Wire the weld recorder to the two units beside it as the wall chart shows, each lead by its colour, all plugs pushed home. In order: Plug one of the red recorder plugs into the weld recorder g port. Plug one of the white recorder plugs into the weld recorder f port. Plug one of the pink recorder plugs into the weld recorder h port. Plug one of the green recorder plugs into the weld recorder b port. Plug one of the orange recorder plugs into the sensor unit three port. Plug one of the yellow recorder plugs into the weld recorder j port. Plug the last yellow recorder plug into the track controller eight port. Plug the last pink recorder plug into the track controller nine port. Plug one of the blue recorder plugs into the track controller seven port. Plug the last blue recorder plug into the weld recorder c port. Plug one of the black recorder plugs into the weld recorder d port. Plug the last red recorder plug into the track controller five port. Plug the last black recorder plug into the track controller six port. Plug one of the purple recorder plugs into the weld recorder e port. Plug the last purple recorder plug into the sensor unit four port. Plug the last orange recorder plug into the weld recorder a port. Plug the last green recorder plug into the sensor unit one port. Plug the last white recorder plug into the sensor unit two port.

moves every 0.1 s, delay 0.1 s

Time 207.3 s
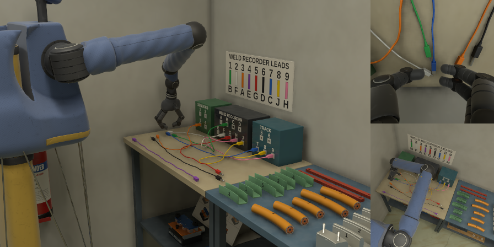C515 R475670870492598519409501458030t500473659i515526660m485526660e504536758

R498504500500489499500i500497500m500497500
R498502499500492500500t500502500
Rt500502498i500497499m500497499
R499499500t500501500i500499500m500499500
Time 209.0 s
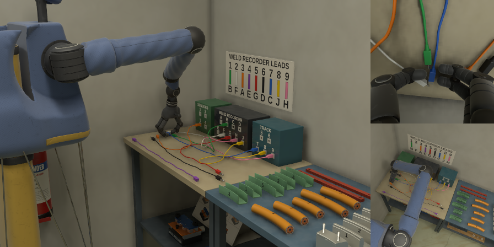C515 R474681870490598519416502445023t500476659i515522660m485522660e503542761

Rt500504500i500496500m500495500
Rt500505500i500495500
Rt500505500i500495500m500495500
Rt500504500i500495500m500494500
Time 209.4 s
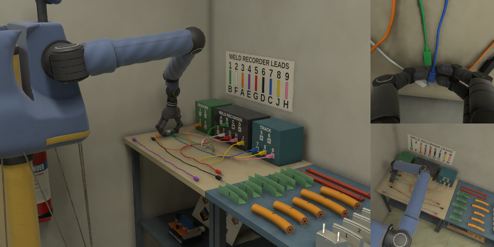C515 R474681870490598519416502445017t500479659i515519660m485519660e503542761

Rt500503500i500495500m500495500
Rt500503500i500495500m500494500
Rt500498499i500495500m500500499
Rt500500499i500499500m500498499
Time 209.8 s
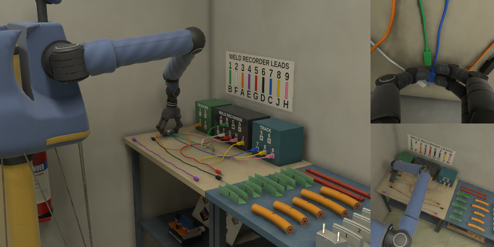C515 R474681870490598519416502445009t500483659i515514660m485514661e503542761

Rt500507496i500495497m500493496
Rt500514492i500491494m500488494
Rt500518490i500487492m500485492
hold
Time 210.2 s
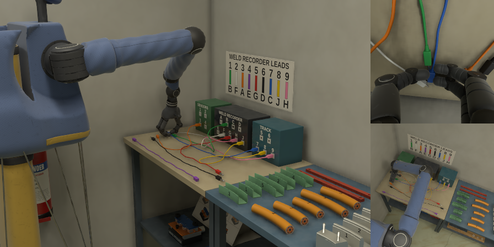C515 R474681870490598519416502445007t500483658i515512659m485513660e503542761

hold
hold
Rt500517489i500487493
hold
R498500500
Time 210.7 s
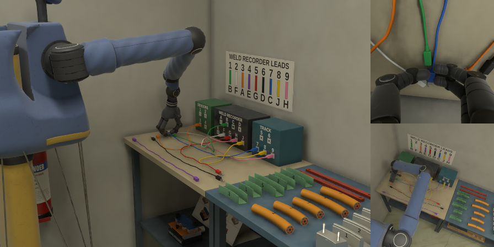C515 R474681870490598519416502445006t500484659i515511659m485513660e503542761

hold
hold
hold
hold
R499490500
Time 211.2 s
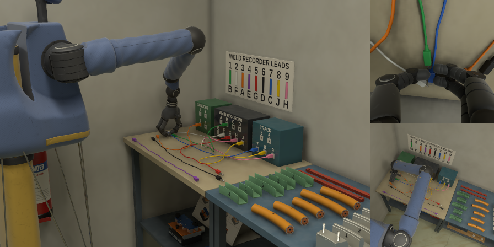C515 R474681870490598519416502445005t500484658i515511659m485513660e503542761

R500479499500501500500
R505467495500505500500
R510462488499510500500e507478484
R519459479499518501500e513478473
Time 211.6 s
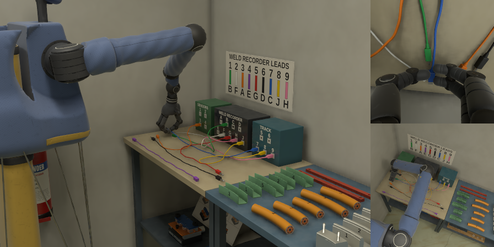C515 R475674869491598519415502447005t500484659i515510659m485513660e504537758

R525460472499523501500e518479462
R532463466499526501500e520484457
R533466464499527501500e518486457
R534474463499527502500e517492458
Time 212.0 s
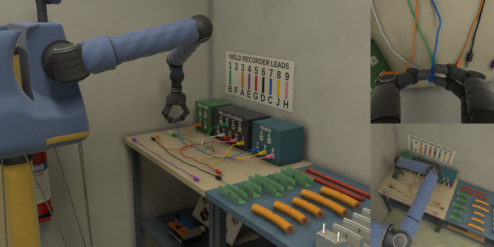C515 R485658858496598521403501475005t500484659i515510659m485513660e511528743

R534481463499526502500e516495458
R534488463499526501500e514499461
R534493462499527501500e513502462
R535497461500527501500t500518489m500483491e512505462
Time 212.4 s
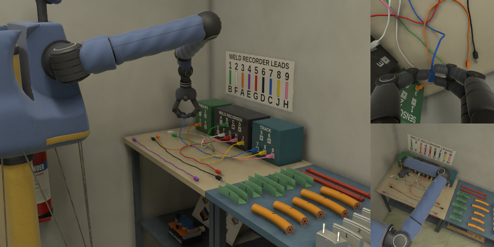C515 R500649842502598522401499514005t500484659i515510659m485513660e518524725

R538499459500527501500e512506459
R538502458500526501500e510508462
R538502458500526500500e509509462
R538502458500527500500e507507464
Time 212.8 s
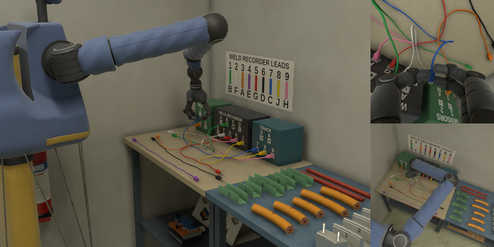C515 R516649826508597521414497550005t500485659i515511660m485513661e523526708

R537502461500526500500
R535503469500523500500
R533506479500519500500
R530508493499511500500
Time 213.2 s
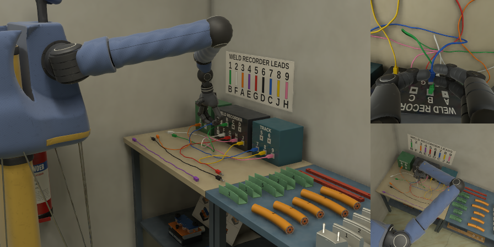C515 R532651809515597517438496578005t500485659i515511660m485513661e525529693

R528509503e501508507
R523510508e500506512
R517508509
R508504506
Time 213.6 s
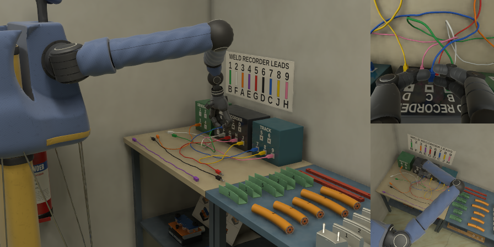C515 R545655809516598515446496584005t500485659i515511660m485513661e526532694

hold
R499497500
hold
hold
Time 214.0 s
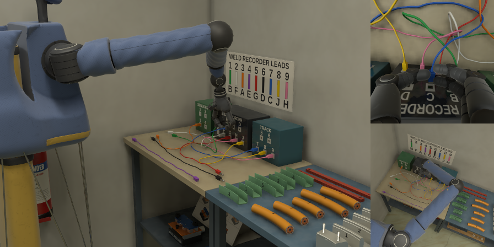C515 R547656810516598515445496584005t500485659i515511660m485513661e526533696

hold
hold
R498498501
hold
hold
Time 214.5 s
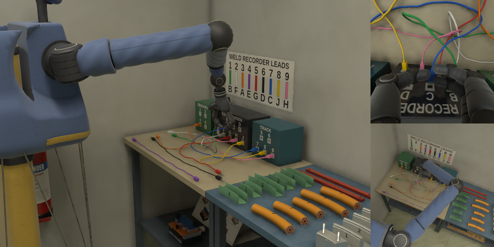C515 R547656810516598515445496584005t500485659i515511660m485513661e526532696

hold
R502499502501502500500
R505499504501503500500
R506499504
R505498504500501499500
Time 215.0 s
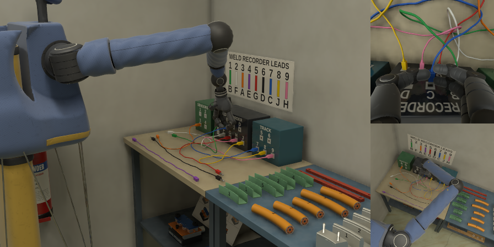C515 R549656811516597516448495585005t500485659i515511660m485513661e526533696

R505498503
R505498504
hold
hold
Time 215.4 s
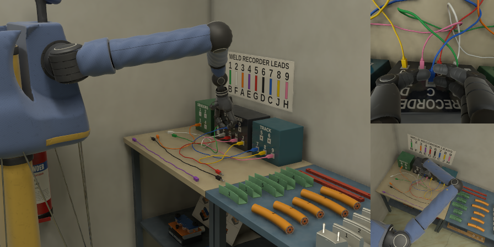C515 R550656812517597515448496585005t500484659i515511660m485513661e526533697

hold
R504501503497500498500
R504501503493500497500
R504500504493501496500
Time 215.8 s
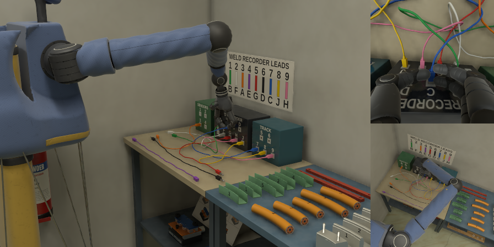C515 R550656812519597513448498585005t500484659i515511660m485513660e525533699

R504499503495501497500
R504500502499500500500
R504500501503500502500
R504499501508500504500
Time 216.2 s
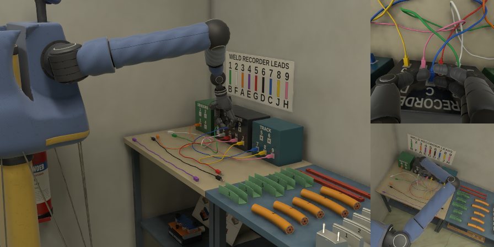C515 R551656812520597510448502585005t500484659i515511660m485513660e524532704

R503498501510500506500
R502499500510500506500
R502500501507500504500e503509480
hold
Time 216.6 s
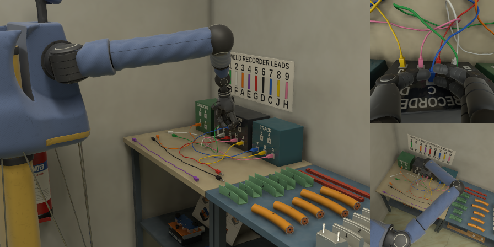C515 R551656813514597522448488585005t500485659i515511660m485514661e526536693

R501499503498500499500
R500500503494500497500
R500500503493500496500
R501500502495500497500
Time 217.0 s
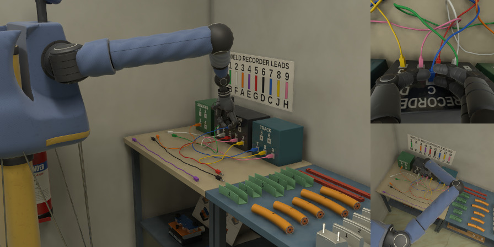C515 R551656813516597519448492585005t500484659i515511660m485513661e526535694

R501500501
R501500500499500500500
hold
R502500501
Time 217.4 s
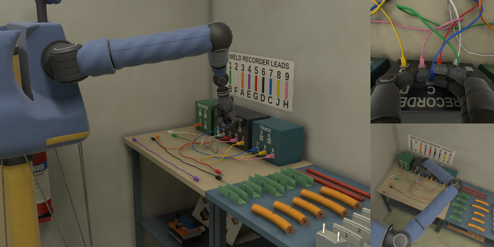C515 R551656813517597516448495585005t500485659i515511660m485513661e526534698

R506500504
R510500506
R510500506
hold
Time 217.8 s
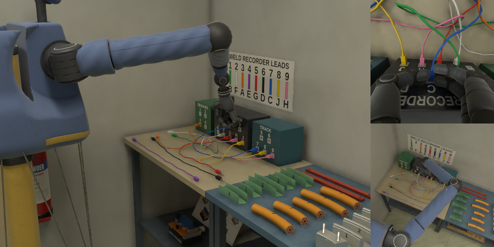C515 R552656813517597516448495585005t500484659i515511660m485513660e526534699

R504500503
R503500502
hold
hold
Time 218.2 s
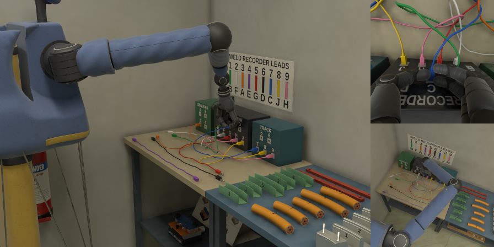C515 R553656813517597516448495585005t500484659i515511660m485513660e526534699

R501500502t500516490i500489493m500485493
R500500501t500507495i500497496m500494496
R499500501t500496500i500508499m500505499
Rt500492501i500511500m500509500
Rt500490501i500512501m500510500
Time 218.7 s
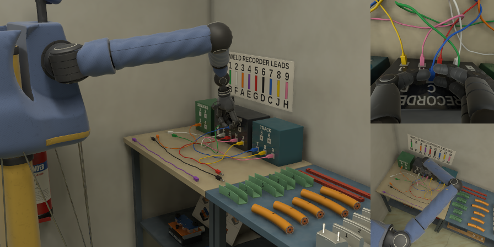C515 R553656813517597516448495585007t500484658i515512659m485514659e526534699

R496498499t500494500i500506501m500509501
R489493495t500498499m500507501
R480489491t500501499m500504501e500493491
R471483486t500501500m500499501e500490485
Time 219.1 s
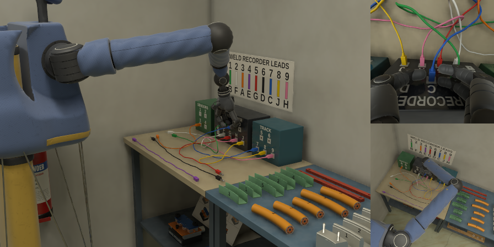C515 R551656813517597516448495585025t500476659i515522660m485524660e526534698

R464480484500499500500m500497500e499486484
R456482492499493500500e499490491
R451487504499485500500e498492503
R447493517498477500500e498495513
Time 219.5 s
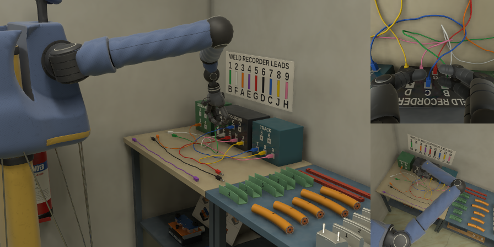C515 R537649808517597517445495583024t500476659i515522660m485523660e525528692

R445497525498473500500e497496522
R445500528498471500500e497498526
R445501528499471500500e496498528
R445504527499471500500e495500531
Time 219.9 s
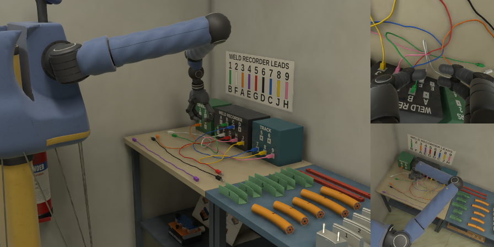C515 R516648816512597519419498559024t500476659i515522660m485522660e524525700

R445507527499471500500e494501533
R447509527500471500500
R448512527500471500500
R447516526500471499500
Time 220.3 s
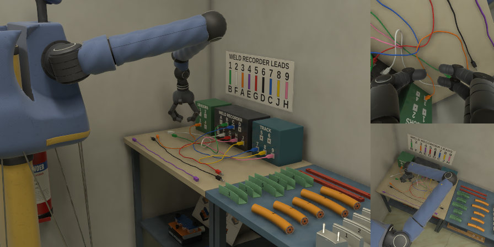C515 R494651828504598521402499521024t500476659i515522660m485522660e521524714

R448518526500472499500e489510541
R449518526501472499500e487509541
R450519526501472499500e487510539
R456522522501475499500e486514538
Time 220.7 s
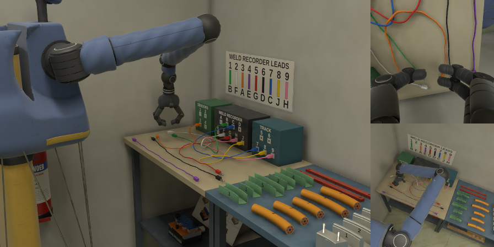C515 R472658839497598520402501479024t500476659i515522660m485522660e516528732

R464524518500481500500e488516532
R474524512500489500500
R484521507
R492513503501500500500
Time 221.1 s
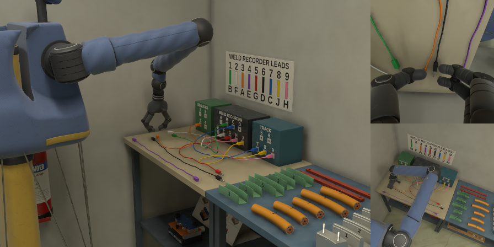C515 R457668847492598518412501452024t500476659i515522660m485522660e510533747

hold
hold
hold
hold
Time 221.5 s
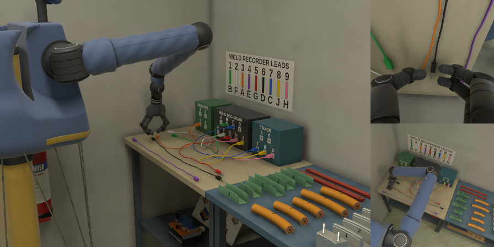C515 R455672847492598519412502452024t500476659i515522660m485522660e510536748

hold
hold
R499499499
hold
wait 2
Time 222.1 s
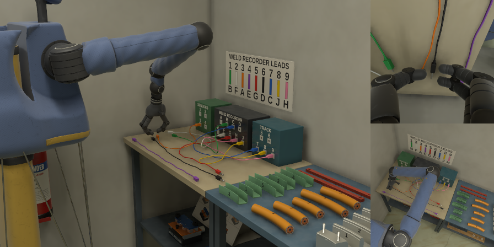C515 R455672847492598519412502452024t500476659i515522660m485522660e510536748

R498507500
R497514500
R496517500
R498514500
R498512500
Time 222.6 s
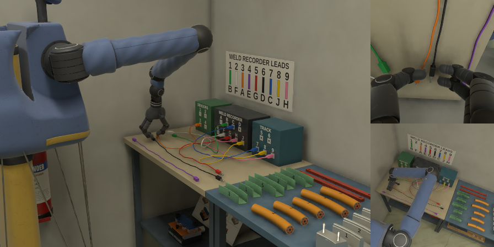C515 R455677847492598519412502452024t500476659i515522660m485522660e510540749

R498511500
hold
R499501501
hold
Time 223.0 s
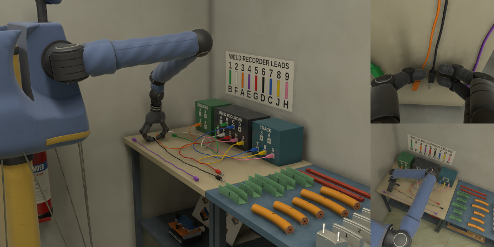C515 R455681847492598519412502452023t500476659i515522660m485522660e510543750

Rt500503500i500496500m500496500
Rt500504500i500495500m500495500
Rt500504500i500495500m500495500
Rt500504500i500495500m500495500
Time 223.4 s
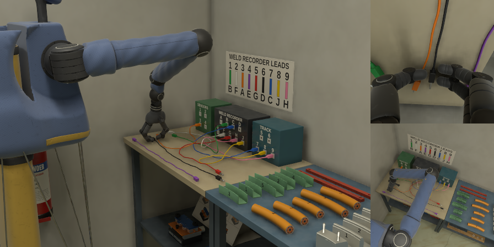C515 R455681847492598519412502452018t500479659i515520660m485520660e510543750

Rt500503500i500495500m500495500
Rt500503500i500495500m500495500
Rt500504500i500495500m500495500
Rt500499500i500495500m500501500
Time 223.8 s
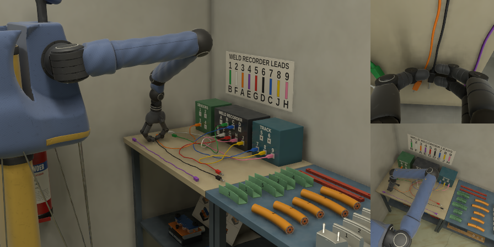C515 R455681847492598519412502452009t500482659i515514660m485514660e510543750

Rt500502498i500497498m500497498
R499500500t500510494i500492495m500491495
Rt500516491i500488493m500486493e500498500
Rt500517490i500487493m500486493
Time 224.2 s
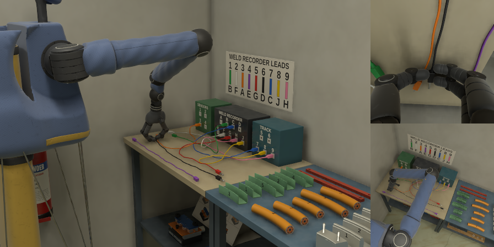C515 R455681847492598519412502452007t500483658i515511660m485513660e510543750

hold
Rt500517489m500485492
Ri500487493
hold
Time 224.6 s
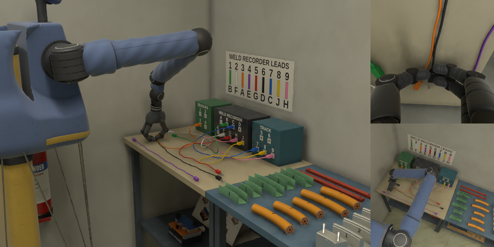C515 R455681847492598519412502452005t500484659i515510660m485513660e510542750

hold
hold
R499489500
R500477499
R505463496500505500500
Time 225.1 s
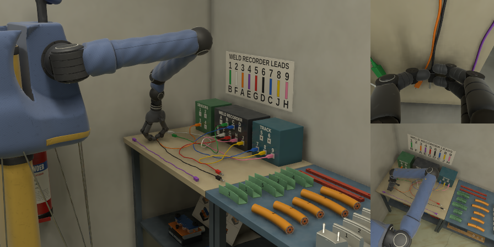C515 R455679847492598519412502452005t500484659i515510660m485513660e510542749

R512455492500510501500e507473479
R522448485499517501500
R529449480499522501500
R537454474499525501500
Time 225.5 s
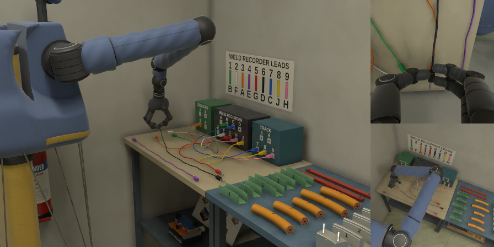C515 R462660842494598520405501469005t500484659i515510660m485513660e513530741

R542463471499525501500e513481454
R546475469499525501500e513488453
R547485468499526501500e512495455
R549494467500526501500e512501455
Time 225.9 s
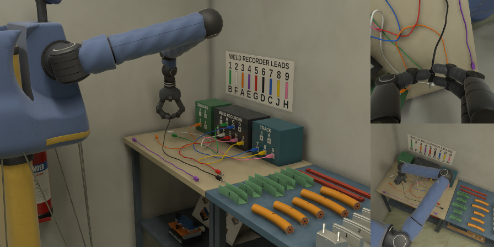C515 R480647830500598522400499505005t500484659i515510660m485513660e518522721

R551500465500526501500e511505455
R552504463500525501500e510508455
R553505463499525501500e509510456
R554504463500525500500e507510458
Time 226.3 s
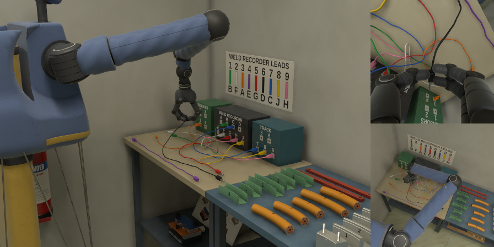C515 R502647815506598521409497541005t500484659i515510660m485513660e523523702

R553505464500525500500e505510461
R552504464500525500500e504510462
R552505465500524500500e503510465
R549505471500522500500e502509475
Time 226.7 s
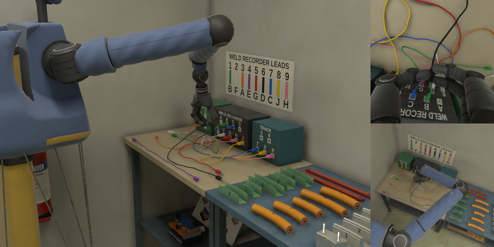C515 R525649799512598518430495571005t500484659i515510660m485513660e525526685

R543507481500519499500e502511486
R537509494500511499500e502511497
R530511504500504499500e502511506
R524510510e501508512
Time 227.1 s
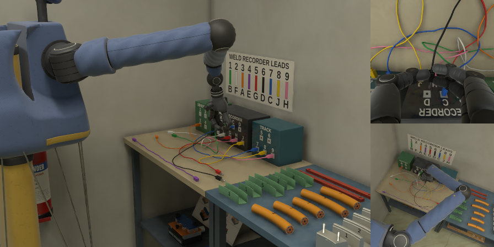C515 R543653792515598516447495584005t500484659i515510660m485513660e526530677

R518507510e501507512
R509503506
R502499502
hold
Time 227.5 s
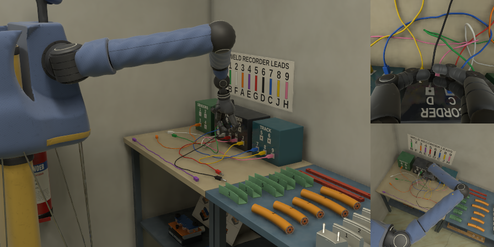C515 R550656796516598516447495585005t500484659i515510660m485513660e526532681

hold
hold
R499499501
hold
R499498501
